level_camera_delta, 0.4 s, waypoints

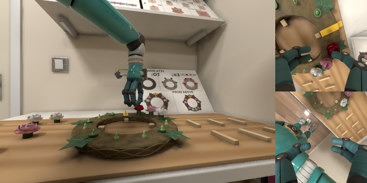R 108 -188 135, 0 100 -1, 59 1 81, 49, tips 0 -33 130, 12 32 131, -12 32 131. L -6 51 384, 1 100 1, 32 -1 95, 49, tips 0 34 131, 12 -32 131, -12 -32 131. Base. Head -9 0. Camera 980, 0 0 100, 100 0 0

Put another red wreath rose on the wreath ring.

R500500500500500500501t500500500i500500500m500501500 L422484493498503501501t500500499i500500501m500500500 B500500500
